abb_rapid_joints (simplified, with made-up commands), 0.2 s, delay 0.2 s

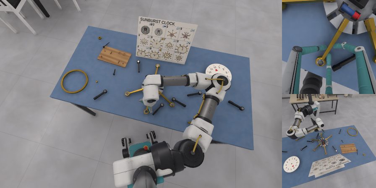R joints 94 49 -87 130 -97 92 19, 387 -127 840, 9 -2 -100, -47 -88 -2, 23, tips 0 -14 198, 17 10 200, -17 10 199. Torso joints 255. Base. Camera 140 -19 1753, 35 -8 -93, -22 -98 0
MoveAbsJ [94.2,49.3,-87.5,129.8,-96.7,92.0,18.6], v10, fine, tool0;
g_MoveTo 22.6;
Set_thumb [0.0,-13.6,197.6];
Set_index [17.2,9.5,199.6];
Set_middle [-17.4,9.6,199.1];
Set_torso [254.9];
Set_base [0.0,0.0,0.0];

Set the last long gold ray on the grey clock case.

MoveAbsJ [96.5,51.7,-85.2,130.4,-92.9,94.0,18.8], v100, fine, tool0;
g_MoveTo 37.6;
Set_thumb [0.0,-24.6,198.8];
Set_index [21.9,12.1,199.6];
Set_middle [-21.9,12.3,199.2];
Set_base [0.1,0.0,0.0];
